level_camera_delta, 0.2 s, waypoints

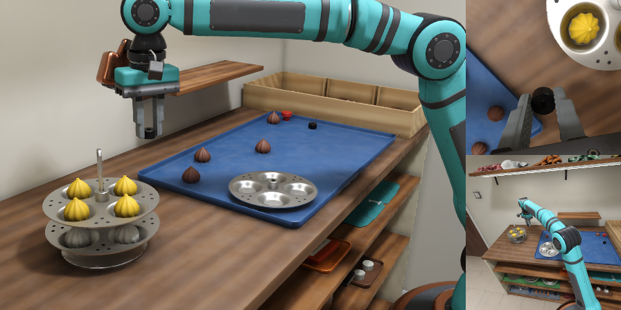R -151 311 946, 0 100 0, -85 0 -53, 25. Camera 492, 1 35 94, 100 -3 0

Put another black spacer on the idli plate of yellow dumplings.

R476480449499515500476
